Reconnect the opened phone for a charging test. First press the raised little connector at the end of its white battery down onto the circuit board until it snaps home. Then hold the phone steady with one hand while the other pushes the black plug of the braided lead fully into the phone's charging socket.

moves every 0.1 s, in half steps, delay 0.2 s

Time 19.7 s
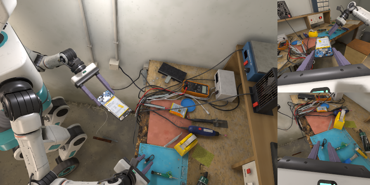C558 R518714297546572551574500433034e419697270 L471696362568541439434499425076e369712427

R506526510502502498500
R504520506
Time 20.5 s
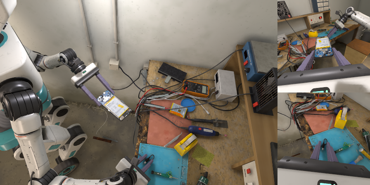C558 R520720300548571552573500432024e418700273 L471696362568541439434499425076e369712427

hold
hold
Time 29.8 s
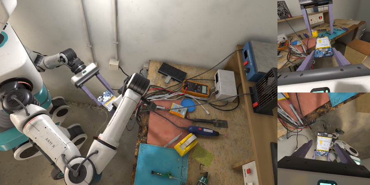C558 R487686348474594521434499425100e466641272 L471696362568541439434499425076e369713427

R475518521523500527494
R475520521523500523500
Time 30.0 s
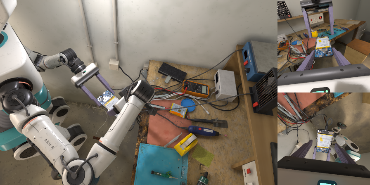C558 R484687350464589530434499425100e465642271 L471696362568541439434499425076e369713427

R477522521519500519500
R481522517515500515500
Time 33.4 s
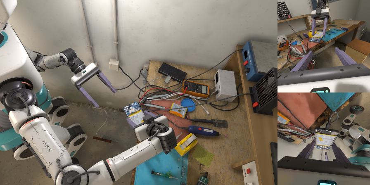C558 R507696340471573562410500457076e460643266 L470696362568541439433500425100e369713427

R550518486500536498500 L500500500
R549524484500536498500
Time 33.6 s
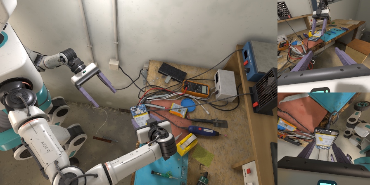C558 R513697338479573565404500470076e458643265 L470696362568541439433500425100e369713427

R547534484500536500500
R546546486500536500500
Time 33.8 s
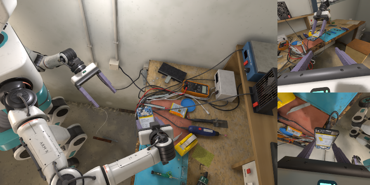C558 R519699337489573568401500484076e457642264 L471696362568541439433500425100e369713427

R540556487498534500500
R530564489498526500500
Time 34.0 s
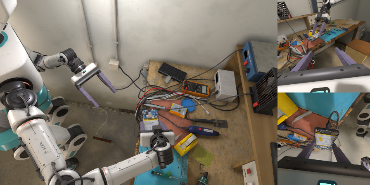C558 R524704335498573569400500498076e456642263 L471696362568541439433500425100e369713427

R518562493500518500500
R508548498500510500500
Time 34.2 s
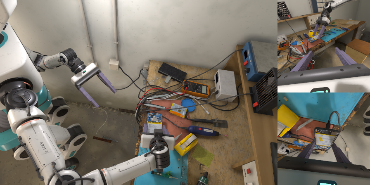C558 R528710334507573568400500510076e455642262 L470696362568541439433500425100e369713427

R502532498
R500518500
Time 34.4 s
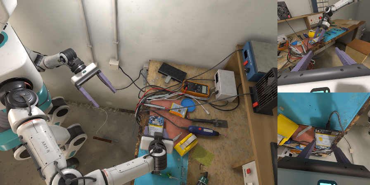C558 R529717333510573568401500516076e456643263 L471696362568541439433500425100e369713427

R500512500
R500508500
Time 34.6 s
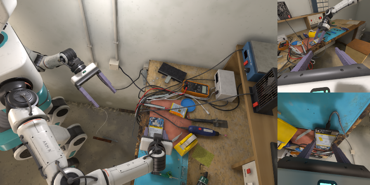C558 R530720333511573567401500516076e456643263 L470696362568541439433500425100e369713427

hold
hold
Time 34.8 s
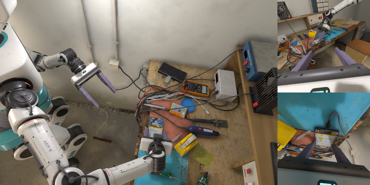C558 R530721333511573567401500516076e457644264 L470696362568541439433500425100e369713427

hold
R500504500500500500520
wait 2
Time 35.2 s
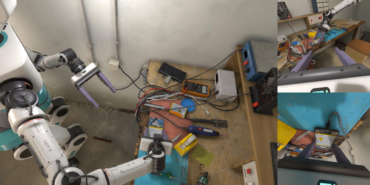C558 R530721333511573568401500516076e457644264 L470696362568541439433500425100e369713427

hold
hold
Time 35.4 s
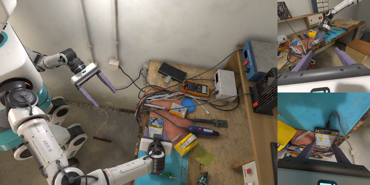C558 R529721333511573568401500516083e457644264 L470696362568541439433500425100e369713427

hold
R500496500
R500482498
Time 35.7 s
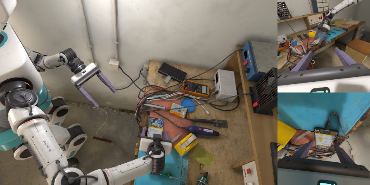C558 R529721333511573568401501516095e457644264 L470696362568541439433500425100e369713427

R496462494
R489446486
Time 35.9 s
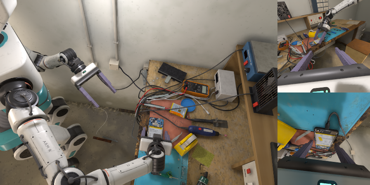C558 R529721333511573567401500516096e457643263 L471696362568541439433500425100e369713427

R481436477
R475434467
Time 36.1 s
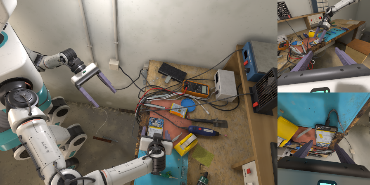C558 R529716332511573567401500516096e455643262 L470696362568541439433500425100e369713427

R468438459
R466446457
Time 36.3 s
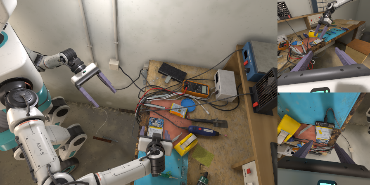C558 R527708329511573567401500516096e452640260 L471696362568541439433500425100e369713427

R471456461
R475468467
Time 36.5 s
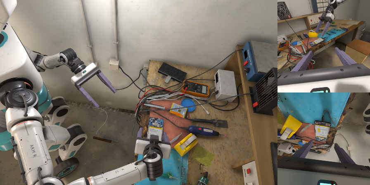C558 R523702324511573567401501516096e447638257 L470696362568541439433500425100e369713427

R483480479
R494490490
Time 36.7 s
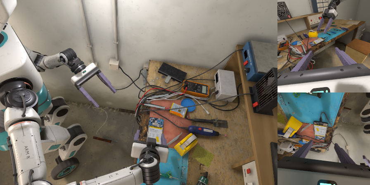C558 R520697320511573567401500516096e442635255 L470696362568541439433500425100e369713427

hold
hold
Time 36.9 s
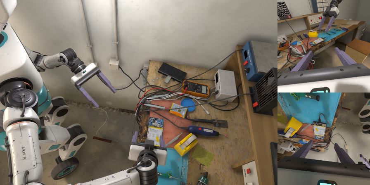C558 R518695318511573567401500516096e439634253 L470696362568541439433500425100e369713427

hold
hold
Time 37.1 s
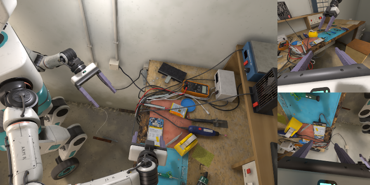C558 R518695318511573567401500516096e439634253 L470696362568541439433500425100e369713427

hold
hold
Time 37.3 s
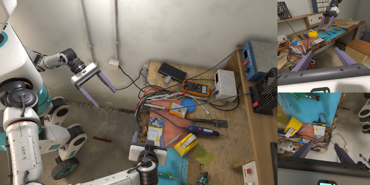C558 R518695318511573568401500516096e439634253 L470696362568541439433500425100e369713427

hold
hold
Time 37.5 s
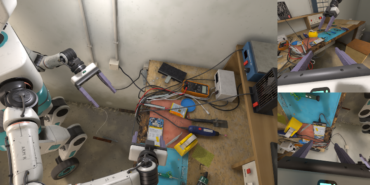C558 R518695318511573568401500516096e439634253 L470696362568541439433500425100e369713427

hold
hold
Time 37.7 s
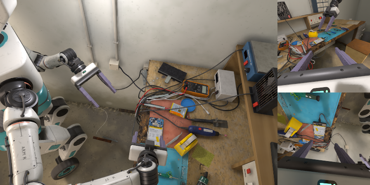C558 R518695318511573568401500516096e439634253 L470696362568541439433500425100e369713427

done
